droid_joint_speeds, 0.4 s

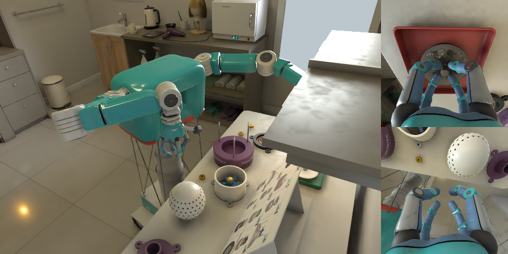R joints 100 78 -71 114 -67 96 -7, 401 -276 215, 0 0 -100, -38 -92 0, 28, tips 0 -21 123, 20 0 123, 0 21 123, -21 0 123. L joints 92 48 -105 45 -62 75 -27, 622 379 29, 0 -1 -100, 79 -61 0, 24, tips 0 19 122, 18 0 123, 0 -18 123, -18 0 123. Torso joints 346. Base. Camera 961 -734 783, -60 58 -55, 72 69 -6

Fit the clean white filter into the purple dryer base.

[0.00, 0.00, 0.00, 0.00, 0.00, 0.00, 0.00, 0.77, 0.000, 0.000, 0.000, 0.000, 0.000, 0.000, 0.000, 0.000, 0.000, 0.000, 0.000, 0.000, 0.13, 0.09, 0.01, 0.12, -0.01, 0.10, 0.04, 0.77, 0.000, -0.001, 0.003, 0.000, 0.000, 0.000, 0.000, 0.000, 0.000, 0.000, 0.000, 0.000, 0.000, 0.000, 0.000, 0.000]
